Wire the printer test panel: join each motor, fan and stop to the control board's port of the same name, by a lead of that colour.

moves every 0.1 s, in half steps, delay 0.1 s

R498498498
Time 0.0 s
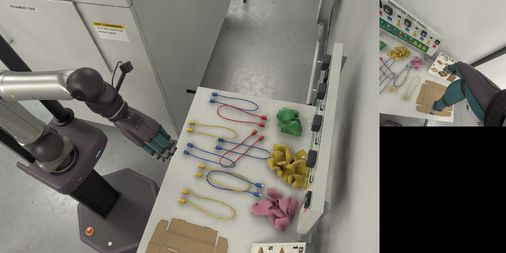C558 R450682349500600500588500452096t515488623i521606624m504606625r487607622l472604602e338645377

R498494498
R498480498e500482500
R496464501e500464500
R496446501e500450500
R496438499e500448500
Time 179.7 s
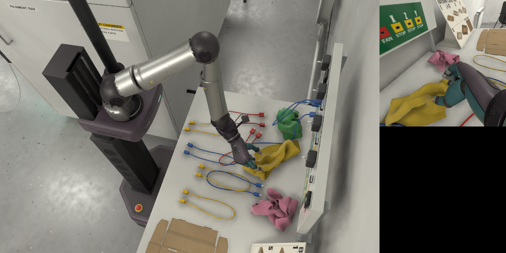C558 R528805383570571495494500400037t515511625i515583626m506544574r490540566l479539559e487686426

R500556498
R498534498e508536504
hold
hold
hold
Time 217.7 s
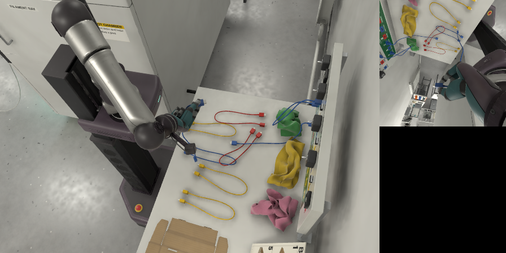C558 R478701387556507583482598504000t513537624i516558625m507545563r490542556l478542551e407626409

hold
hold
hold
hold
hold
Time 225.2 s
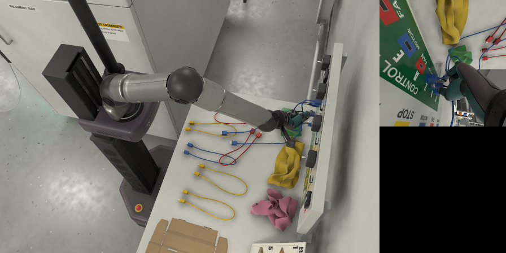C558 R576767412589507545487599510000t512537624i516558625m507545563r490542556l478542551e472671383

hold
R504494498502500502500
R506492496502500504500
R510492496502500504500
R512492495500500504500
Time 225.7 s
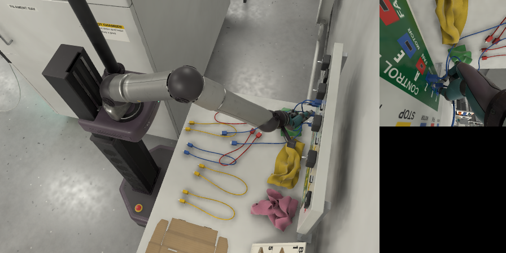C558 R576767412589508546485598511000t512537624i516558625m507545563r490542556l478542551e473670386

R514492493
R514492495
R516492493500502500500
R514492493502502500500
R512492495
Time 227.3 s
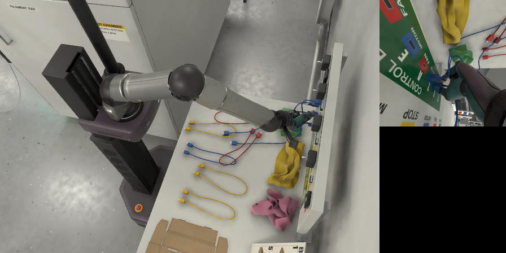C558 R577767412589508545485598511000t513538623i518558625m507545563r490543556l478542551e473671386

hold
R498498500
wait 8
Rt503512496i500487495
Rt500501500i500499500
Rt500498500i500502500
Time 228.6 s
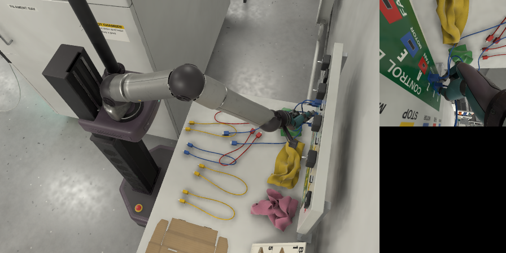C558 R577767412589508545485598511000t513537624i517559626m507545563r490543556l478542551e473671386

Rt501496500i501504500
Rt501491500i500508500m500499502r500499502l500499501
Rt501491500i498508500m500499506l500499503
Rt501494500i498505500m500498507r500498506l501497504
R496498500m500499507r500499504l501498505
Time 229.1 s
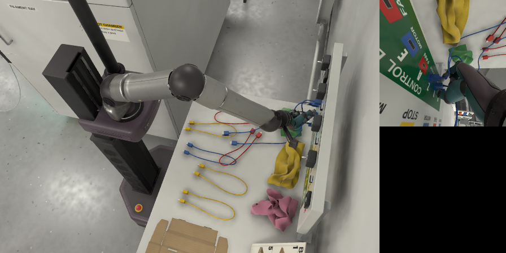C558 R578767412589508545485598511013t514527624i516568626m507543568r490541559l478540553e473671386

Ri499499500m499500505l500499502
Rm500500502r500500502l500500502
R492498494m500501502r500500502
R483498483500500498500r500500502l501500502
R467496473r500500502
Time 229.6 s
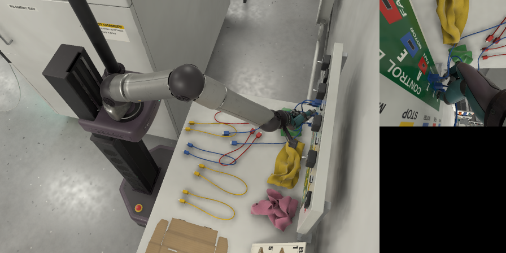C558 R577767411589508545485598511014t515526624i515567626m507543573r490541563l478539557e472670385

R449498472r500500502l500500502
R429498475l500500502
R411498476r500500501
R403494478498494500500
R409486482498486498500
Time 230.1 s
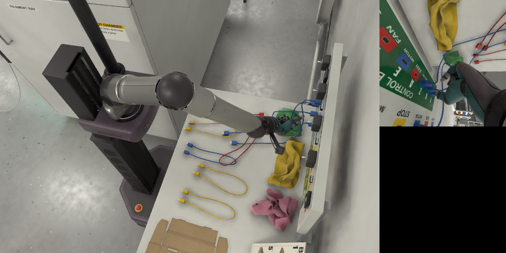C558 R559766405588508546486598510014t515526624i515567626m507544574r490541566l478539560e463666375

R418480492494470496500
R420482500490454490500
R419492510483442485500
R419504514479438479500
R425514519475438475500
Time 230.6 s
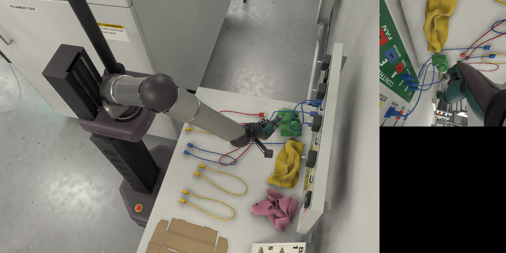C558 R543764407570507571492600498014t515526624i515567626m507544574r490541566l478539560e455661371

R429522521473440471500
R433528523471442467500
R437534523470444463500
R441538523470446461500
R445540524470448461500
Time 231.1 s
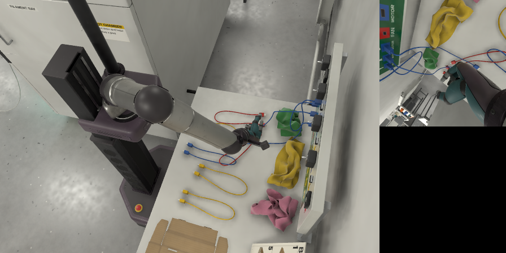C558 R527772413533513594526594478014t515526624i515567626m507544574r490541566l478539560e452665363

R447540524470450459500
R451542522470450457500
R455542520472450457500
R459542520472450457500
R463542522474450455500
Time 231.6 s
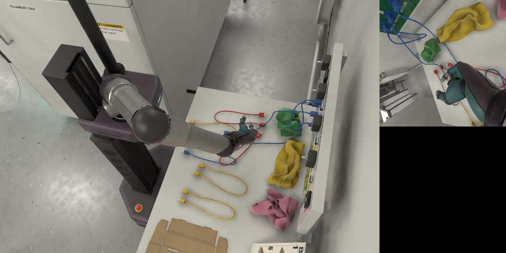C558 R516782418503528596563574476014t515526624i515567626m507544574r490541566l478539560e449675354

R465542520476450455500
R469540521478450455500
R471538519480448455500
R475536519480448455500
R477536517482446457500
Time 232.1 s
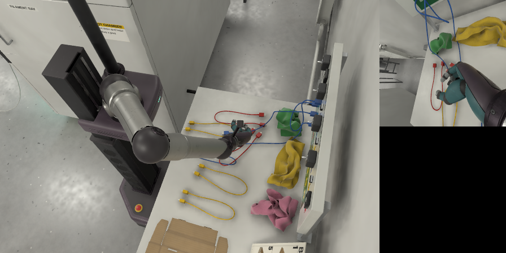C558 R509790421481544588587548494014t515526624i515567626m507544574r490541566l478539560e446688346

R483532517484444459500
R487530515488442459500
R489528516490440462500
R491526514492438464500
R495522514493438468500
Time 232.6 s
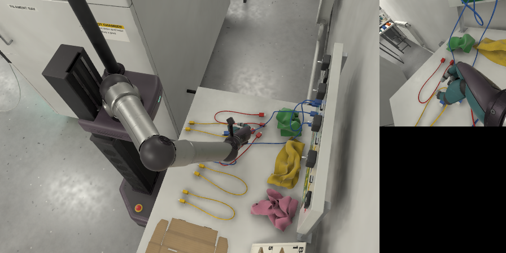C558 R506798424461562568591519536014t515526624i515567626m507544574r490541566l478539560e450697346

R499518512495436470500
R503516512497434474500
R508514510499432478500
R510512508501432482500
R512508509503430486500
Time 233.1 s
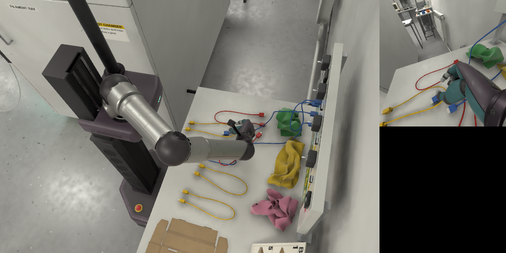C558 R506802425446571545569506572014t515526624i515567626m507544574r490541566l478539560e462703354

R514506507502430490500
R516506507502428494500
R516506505504432498500
R512508505504438500500
R508508504504450502500
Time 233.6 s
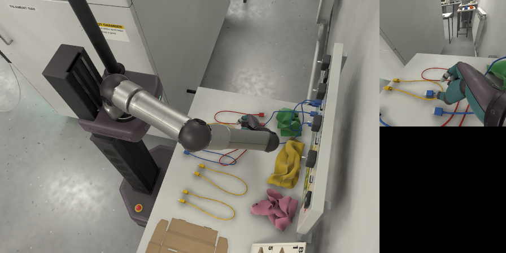C558 R509804425433573516524501597014t515526624i515567626m507544574r490541566l478539560e476711369

R502510504502460504500
R500512502502472504500
R498508500500484504500
hold
R498500500
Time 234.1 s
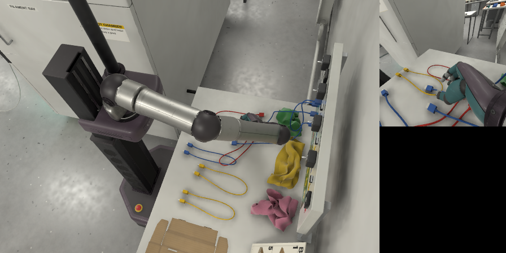C558 R510806425430571503504500600014t515526624i515567626m507544574r490541566l478539560e481717378

hold
hold
R469510515500498500500t500497501i499503500
R443520529
R432524535
R443520527i500501500
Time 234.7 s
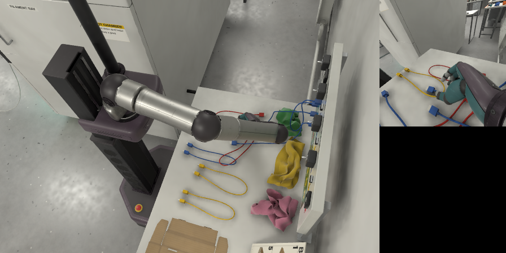C558 R504808428429571502503501600018t515524625i515570626m507544574r490541566l478539560e480715376

R465518514
R482518499
R493516488
R497514480
R497514482
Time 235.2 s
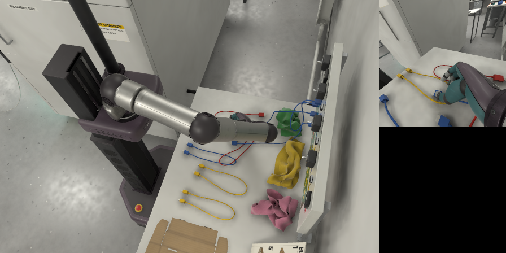C558 R499812429429571502503501600018t517524625i515570626m507544574r490541566l478539560e479716375

R497516484
R497514484t497500499
R497512482
R497510488t496501499
hold
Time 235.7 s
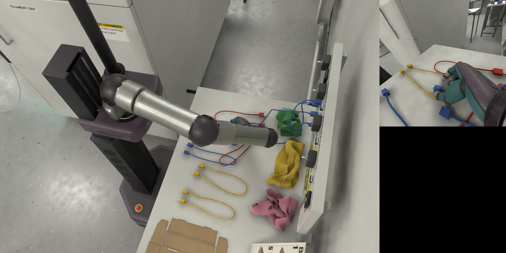C558 R498815426429571502503501600019t515523624i515570626m507544574r490541566l478539560e479719374

hold
Rt500499500
hold
Ri500499499
Rt500502500i500495499
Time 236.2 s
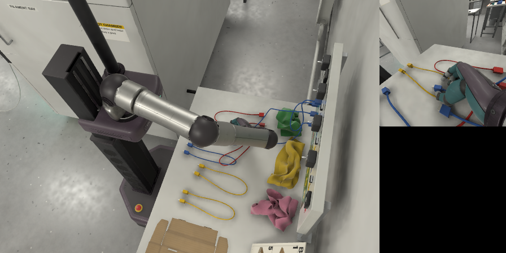C558 R499815426429571502503500600019t515523624i515571626m507544574r490541566l478539560e479719374

R498500498t500503501i500494500
R498498498
Rt499504500i500496500
Rt499506500i500494500
Rt499506500
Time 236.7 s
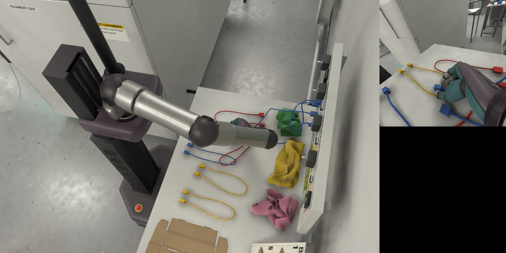C558 R499815425429571502503501600012t516526625i515564626m507544574r490541566l478539560e479719374

R498498500t499505500i500495500
R498486500t499506500i501494500
R498472500t499506500i501494500
R498446500t500506500i501494500
R496424500t501509497i501491497
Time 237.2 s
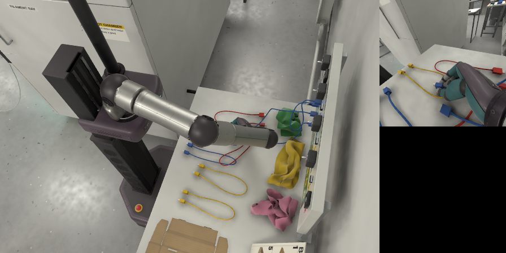C558 R499812425429571502503501600002t515533625i516558626m507544574r490541566l478539560e478715373

R496432500t502520493i503480492m500500497r500500497l501500497
Rt503528489i505473488
R498486500i505473488m500500497r500500497
Rm500500497r500500497l501500498
Rm500500497l501501498
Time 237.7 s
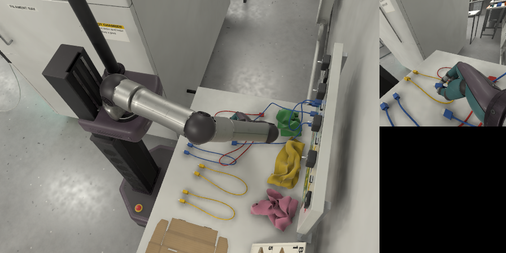C558 R498803426429571502503501600000t514535625i516555626m507544570r490541562l479539556e477708371

Rm500500497r500500497l500500498
Rm500500497r500500497l500500498
hold
Rm500500497r500501497l500501498
hold
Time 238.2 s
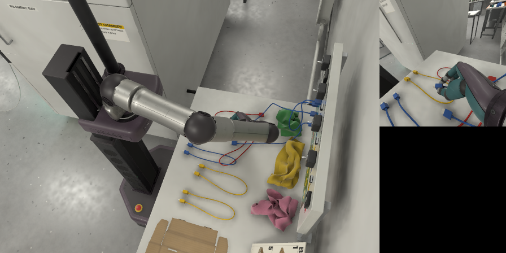C558 R498803426429571502503500600000t513535625i517555626m507544566r490540559l479540553e477708371

hold
Rm500501498r500501499l500501499
hold
hold
R498488496500514498500r499501499l500501499
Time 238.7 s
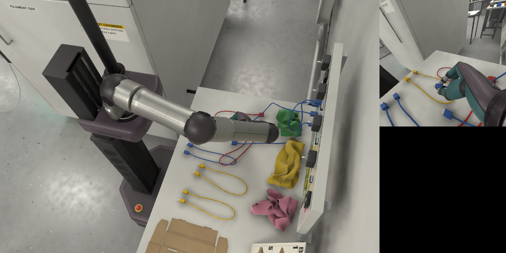C558 R498803426429571502503500600000t512535625i517555626m507545563r490542556l478541551e477708371

R496476494498530496500
R497460488496550496500
R497448486494560498500
R499440486494568502500
R502434490494570508500
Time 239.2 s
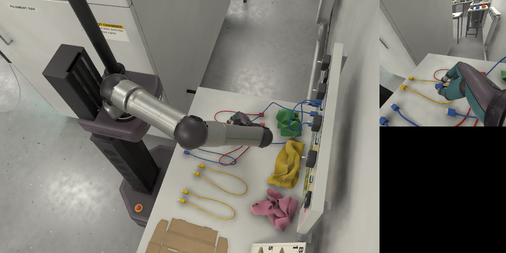C558 R499796424434572520532503595000t512535625i517555626m507545563r490543556l478542551e467697360

R506430496493570514500
R510428500495568518500
R514428509495566522500
R517428513497566528500
R521428519499564532500
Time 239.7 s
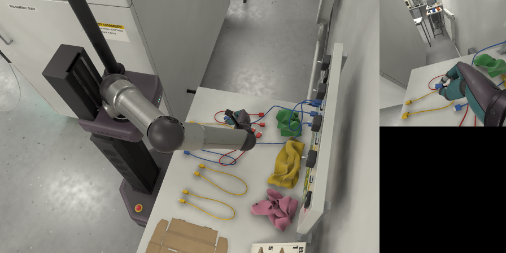C558 R501781425444567549573514566000t512535625i517555626m507545563r490543556l478542551e454681355

R525428521498562534500
R527428525500560538500
R531428529502558540500
R533430533504556542500
R534432536506554544500
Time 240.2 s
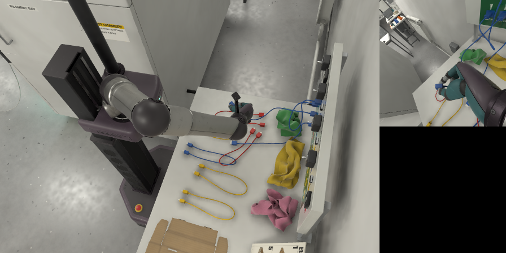C558 R508765431455552572589537528000t511535625i517555626m507545563r490543556l478542551e450664362

R536436538508552546500
R538436538510552546500
R540440540510552546500
R542440540512552547500
R544444540514552547500
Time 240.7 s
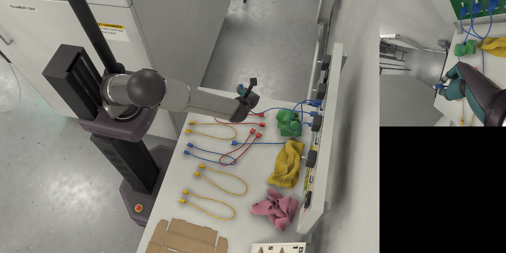C558 R518749441475533591573568495000t511535625i517555626m507545563r490543556l478542551e450652376

R546446538516550547500
R548450536516550547500
R548452536518550545500
R548458536518552545500
R551462532520554543500
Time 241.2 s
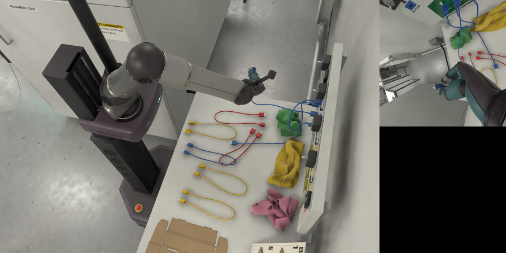C558 R529739449500518598544588484000t511535625i517555626m507545563r490543556l478542551e451645389

R553466528520554541500
R555470526522556539500
R557476521522558537500
R557482517521560533500
R560490509521560531500
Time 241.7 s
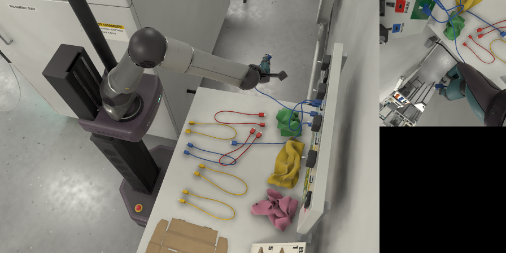C558 R543732455537508593509599488000t511535625i517555626m507545563r490543556l478542551e453643398

R560498503519562527500
R562508495519564523500
R565514485517566519500
R569526473515568515500
R570536463512566511500
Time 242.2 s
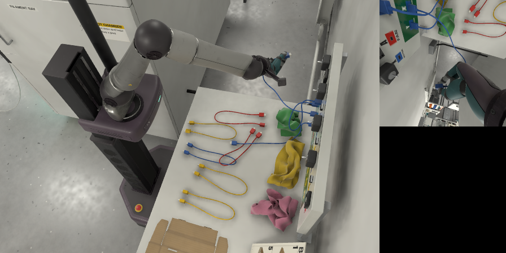C558 R561734453577507563487599505000t511535625i517555626m507545563r490543556l478542551e457645404

R570544455508554504500
R568544451504536502500
R566538455502520500500
R562528465500508500500
R541516480
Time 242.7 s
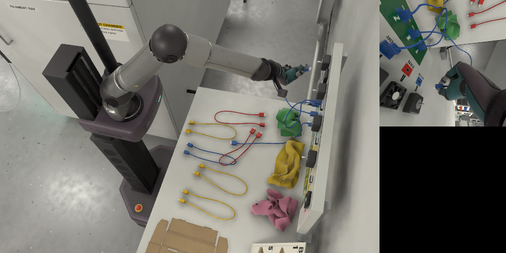C558 R575742444591507541487598512000t511535625i517555626m507545563r490543556l478542551e467654405

hold
hold
hold
hold
R498498498
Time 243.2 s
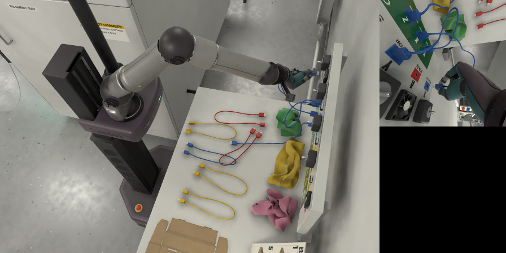C558 R579744442591507541487598512000t511535625i517555626m507545563r490543556l478542551e468655406

hold
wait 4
R496498498
R496498496
hold
hold
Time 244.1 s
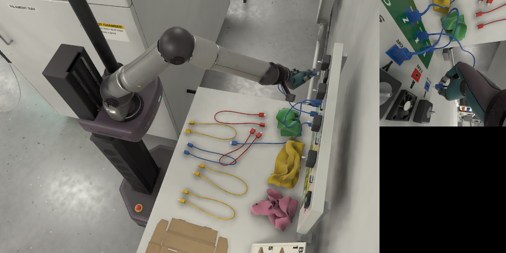C558 R579744442591507541487598512000t511535625i517555626m507545563r490543556l478542551e468655406

hold
R510498496514500507500
R522498493526500511500
R526500491524500511500
R522500491
R514498493
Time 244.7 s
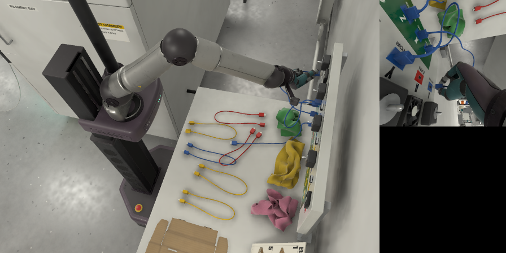C558 R583744441591507541482596523000t511535625i517555626m507545563r490543556l478542551e471658407

R510498494
hold
R502496496
hold
hold
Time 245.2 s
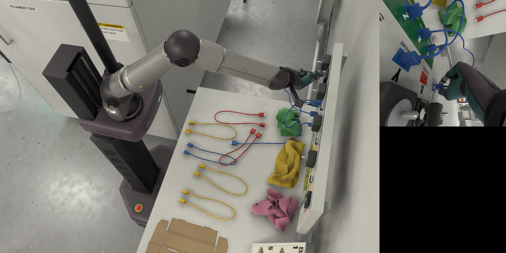C558 R585744440591507541481595524000t511535625i517555626m507545563r490543556l478542551e472659407

hold
R502496498498500504500
R502494498496498508500
R502492498492498510500
R502492496492498510500
R500494494496500502500
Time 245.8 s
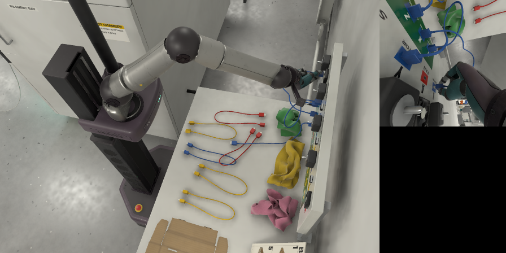C558 R585744440590513542477595521000t510536624i517555626m507545563r490543556l478542551e472659413

R500498492504502494500
R500502492511504484500
R502504494515504481500
R502502496515502483500
R504498498513502489500
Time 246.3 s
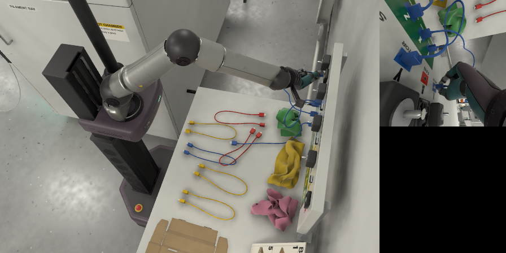C558 R585744440591505542483595526000t510536624i517555626m507545563r490543556l478542551e472661403

R504494498504500500500
R504490498496500510500
R502488496491498512500
R502490496492500508500
R502492494
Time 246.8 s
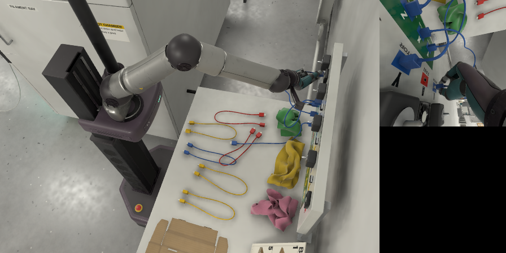C558 R586744440590507542480594526000t509536624i517555626m507545563r490543556l478542551e472660407

hold
hold
hold
hold
R506492494502500504500
R508488492504498510500
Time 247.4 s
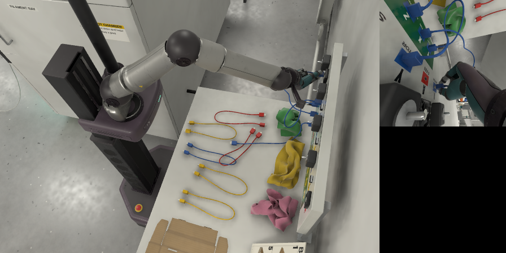C558 R586744440590509542479594525000t509536624i517556626m507545563r490543556l478542551e472660408

R510488492
R512490493502500506500
R514492493
R516492491
R512492493
